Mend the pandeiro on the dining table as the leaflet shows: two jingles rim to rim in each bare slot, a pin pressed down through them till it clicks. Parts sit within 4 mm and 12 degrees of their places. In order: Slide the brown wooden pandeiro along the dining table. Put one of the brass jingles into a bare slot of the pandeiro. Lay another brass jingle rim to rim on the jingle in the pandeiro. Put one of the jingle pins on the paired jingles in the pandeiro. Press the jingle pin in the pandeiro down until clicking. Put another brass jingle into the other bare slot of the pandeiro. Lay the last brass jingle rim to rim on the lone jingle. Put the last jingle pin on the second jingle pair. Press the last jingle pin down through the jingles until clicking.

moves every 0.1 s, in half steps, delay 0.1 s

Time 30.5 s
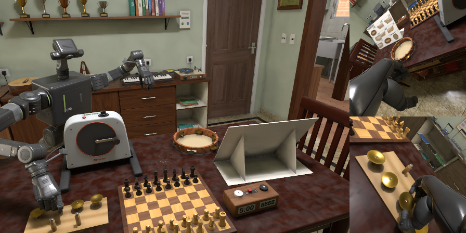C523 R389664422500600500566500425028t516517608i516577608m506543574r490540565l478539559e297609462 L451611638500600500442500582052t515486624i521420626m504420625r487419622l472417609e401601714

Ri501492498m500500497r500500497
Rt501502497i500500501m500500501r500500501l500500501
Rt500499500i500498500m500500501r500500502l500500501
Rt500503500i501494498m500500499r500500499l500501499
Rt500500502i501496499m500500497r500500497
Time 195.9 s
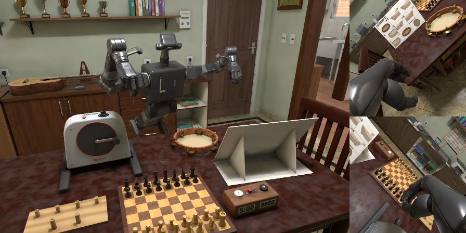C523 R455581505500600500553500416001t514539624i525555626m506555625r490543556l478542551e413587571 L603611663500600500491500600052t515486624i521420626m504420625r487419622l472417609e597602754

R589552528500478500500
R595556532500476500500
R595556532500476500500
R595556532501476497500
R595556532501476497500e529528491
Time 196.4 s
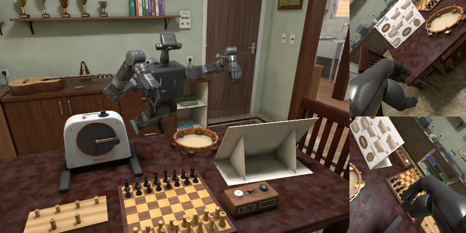C523 R479595513499600500570500428001t514539624i525555626m506555625r490543556l478542551e417597568 L603611663500600500491500600052t515486624i521420626m504420625r487419622l472417609e597602754

R593560531500476500500
R587564529500476500500
R582568527500478500500
R572570525500480500500
R564572522499482498500
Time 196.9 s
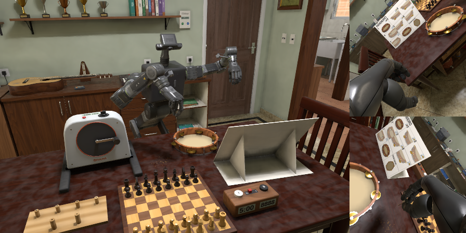C523 R503613520499600500583501445001t514539624i525555626m506555625r490543556l478542551e427605566 L603611663500600500491500600052t515486624i521420626m504420625r487419622l472417609e598602754

R556576519501484497500
R549576517499486498500
R541574514500488500500
R536568512500488500500
R526554508500490500500
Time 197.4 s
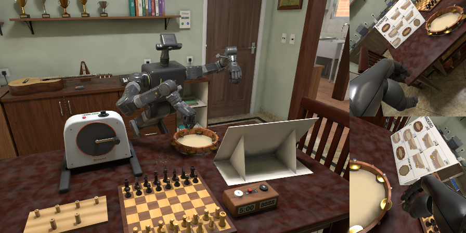C523 R518633525499600500590501457001t514539624i525555626m506555625r490543556l478542551e433616567 L603611664500600500491500600052t515486624i521420626m504420625r487419622l472417609e597602754

R516534506499494498500
R506516504
hold
hold
hold
hold
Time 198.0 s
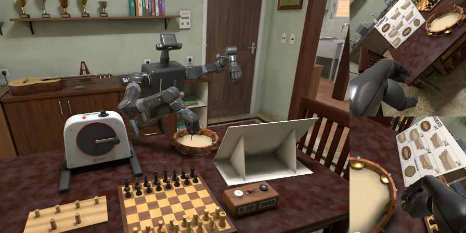C523 R521640526500600500592500460001t514539624i525555626m506555625r490543556l478542551e435621568 L603611664500600500491500600052t515486624i521420626m504420625r487419622l472417609e597602754

hold
hold
R496496500
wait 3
R498512501
R500526500
R500532500
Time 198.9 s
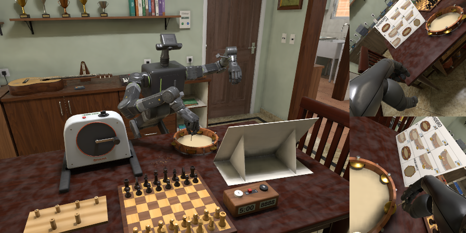C523 R521641526500600500592500460001t514539624i525555626m506555625r490543556l478542551e435621568 L603611664500600500491500600052t515486624i521420626m504420625r487419622l472417609e597602754

R500528500
R498522501
R498514501e496500502
R498508501
hold
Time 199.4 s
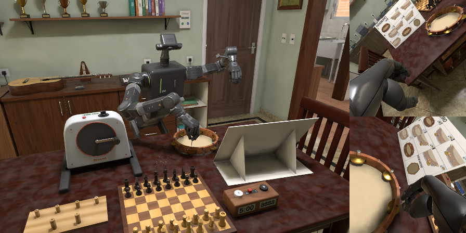C523 R521648525500600500592500460001t514539624i525555626m506555625r490543556l478542551e434624569 L603611663500600500491500600052t515486624i521420626m504420625r487419622l472417609e597602754

hold
hold
hold
R498500501
R498504501
R496508500
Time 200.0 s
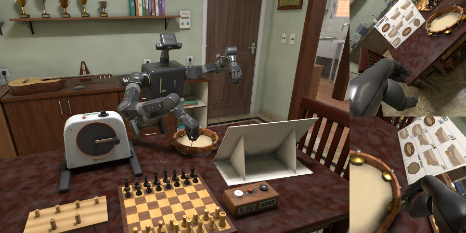C523 R522649525500600500592500460001t514539624i525555626m506555625r490543556l478542551e434624569 L603611664500600500491500600052t515486624i521420626m504420625r487419622l472417609e597602755

R496508500
R498508501
R498508501
R498508501
R497506499
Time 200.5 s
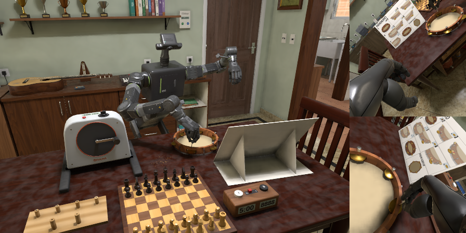C523 R521651525500600500592500460001t514539624i525555626m506555625r490543556l478542551e433625569 L603611664500600500491500600052t515486624i521420626m504420625r487419622l472417609e597602755

R498502501
hold
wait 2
Rt502509497i498493498m500497499l500500501
Rt501502499i499499499m500501500r500498503l500500503
Rt501495500i500505499m500506500r500497507l501498507
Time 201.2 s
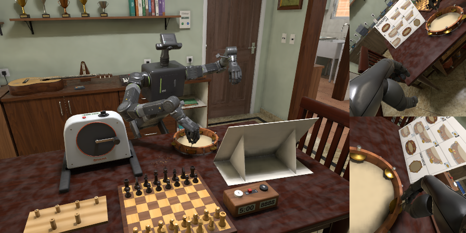C523 R521652525500600500592500460001t514539624i525555627m506555625r490543556l478542551e433626569 L603611664500600500491500600052t515486624i521420626m504420625r487419622l472417609e597602755

Rt501493500i499508499m500507500r500498509l501498504
Rt501492501i499507500m501507501l500499502
Ri499504500l500500502
Rt500498500m500501500
Ri500499500
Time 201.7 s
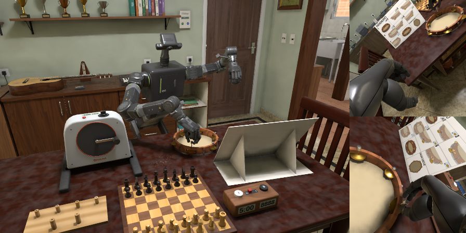C523 R521652525500600500592500460018t515530625i524563626m507563625r490540566l478540557e433626569 L603611664500600500491500600052t515486624i521420626m504420625r487419622l472417609e597602755

Rt500501500l500500501
hold
R497494499
R496486500l501499501
R496480500
R497478499
R497484499
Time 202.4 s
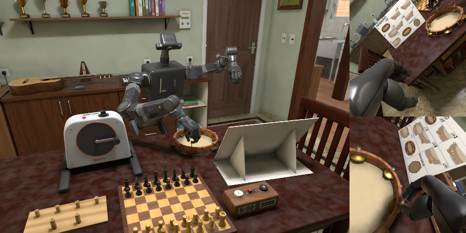C523 R521650525500600500592500460016t515531625i524562626m506563625r490540566l479539559e433625569 L603611664500600500491500600052t515486624i521420626m504420625r487419622l472417609e597602755

R497492499
hold
hold
hold
Rt500506500i500494500m500496501
hold
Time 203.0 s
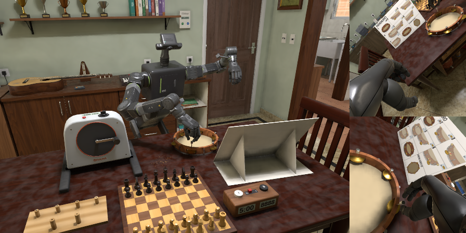C523 R521648525500600500592500460016t515531625i524562626m506563625r490540566l479539559e434624569 L603611664500600500491500600052t515486624i521420626m504420625r487419622l472417609e597602755

Rt500506500i500493500m500495500
Rt500506499i500493499m500494499
Rt500505500i500494500m500494500
Rt500505500m500495500
Rt500501500m500499500
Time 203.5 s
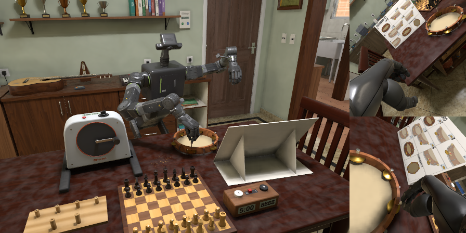C523 R521648525500600500592500460000t515541625i524552626m506554626r490540566l479539559e434624569 L603611664500600500491500600052t515486624i521420626m504420625r487419622l472417609e597602755

Rt500506498i499496498m500497498
Rt501511496i498493497m500494497r500500497l500500498
Rt502517493i497491496m499491496
Rt501509497i498495498m500496499r500500497l501500497
Rt500503499i499498499m500499500r500500497l501501497
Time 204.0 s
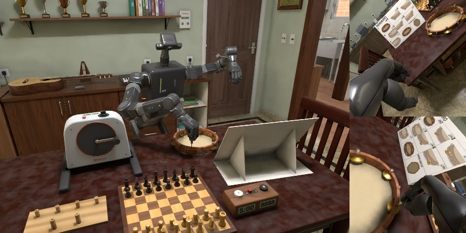C523 R521648525500600500592500460000t515544624i524550625m506550624r490540563l479539558e434624569 L603611664500600500491500600052t515486624i521420626m504420625r487419622l472417609e597602755

R498504501r500500497
R498508501t500503499m500500499l500501498
R496510502r500501499
R496510502
R498512501t501509497i499495498m500496499
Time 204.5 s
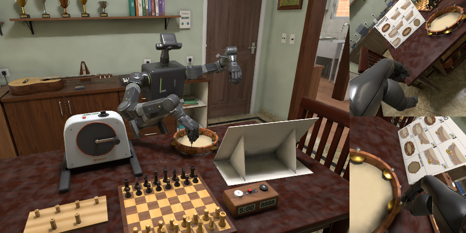C523 R521650525500600500592500460000t515543624i524551625m506551624r490541560l479540554e434625569 L603611664500600500491500600052t515486624i521420626m504420625r487419622l472417609e597602755

R498514501t502515494i498492497m499494498r500501499
R497514499t502516493m499493497r500501498l500501498
R497512499i498492497r500501497
R496516500t502515494
R496518502r499501498l500501498
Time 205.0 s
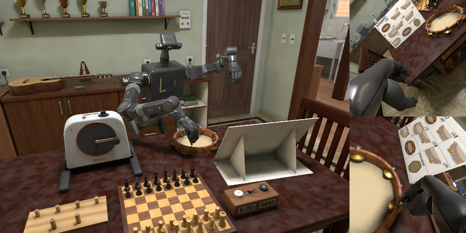C523 R521652525500600499592499460000t515545623i524550625m506550624r490542558l479541552e433626569 L603611664500600499491501600052t515486624i521420626m504420625r487419622l472417609e597602754

R497522499
R497524499
R497526499
R497528499
R497520499
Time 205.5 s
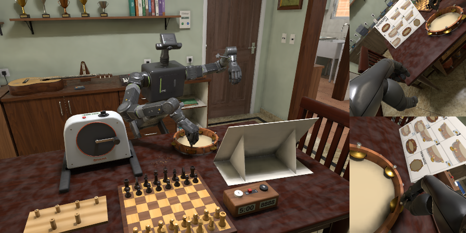C523 R521655525500600500592500460000t515545623i525550625m506550624r490543556l478542551e433627570 L603611664500600500491500600052t515486624i521420626m504420625r487419622l472417609e597602755

R498516501
hold
Rr500500499
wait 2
R497490499t501510496i498495498m500498499r500500501l500500501
R497468499t500494500i500509501m501511502r500499504l501498504
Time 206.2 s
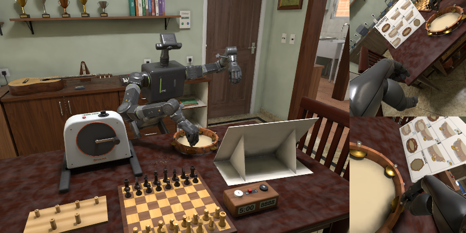C523 R521656525500600499592500460000t515545623i525550625m506550624r490543556l478542551e433628570 L603611664500600499491501600052t515486624i521420626m504420625r487419622l472417609e597602754

R497440503t500477502i501524501m501523502r500498508l501498506
R494422511t500489502i500513501m500509502r500499506l501498506
R484418523500508500500t500495501i499502499m499500500r500500502l500499504
R477420537500518500500t500497499i499499499m500499499r500500502l500499503
R469426549500528500500t500490499i499507499m500508499r500500502l500500502e469470494
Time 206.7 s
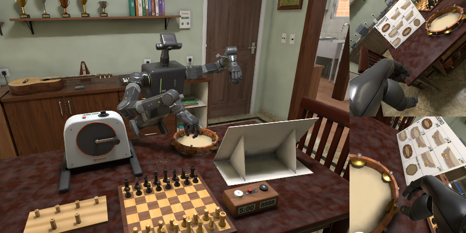C523 R519639528500600500590500456016t515532625i524563626m506562626r490541563l479539558e431621568 L603611664500600500491500600052t515486624i521420626m504420625r487419622l472417609e597602755

R465430559502532499500t500485500i500514500m500515500
R465438559502530499500t500483500i500517500m500517500r500500502
R469444553501526502500t500485500i500514500m500515500r500499501
R477458541501520502500
R484470529501514502500m500504500
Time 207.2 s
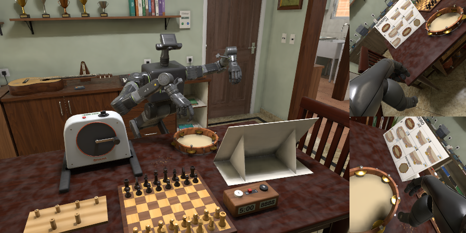C523 R512624541500600500577500436054t515513625i524582626m506582625r490541566l478539560e426615567 L603611664500600500491501600052t515486624i521420626m504420625r487419622l472417609e597602754

R489486516
R494494505502502499500
hold
hold
hold
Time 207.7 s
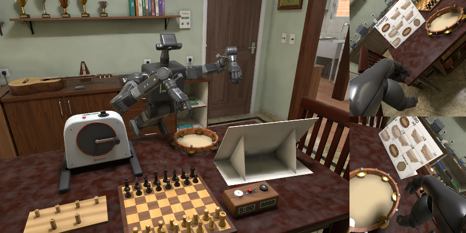C523 R510620545500600500573500431062t515508624i524585625m506585625r490540566l478539560e425613567 L603611664500600500491500600052t515486624i521420626m504420625r487419622l472417609e597602754

hold
hold
R498498501
hold
hold
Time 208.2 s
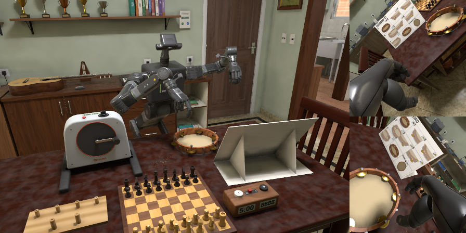C523 R510620545500600500573500431062t515508624i524585625m506585625r490540566l478539560e425613567 L603611664500600500491500600052t515486624i521420626m504420625r487419622l472417609e597602754

hold
hold
hold
hold
hold
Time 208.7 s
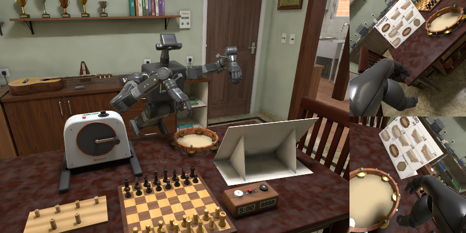C523 R510620545500600500573500431062t515508624i524585625m506585625r490540566l478539560e425613567 L603611664500600500491500600052t515486624i521420626m504420625r487419622l472417609e597602754

done
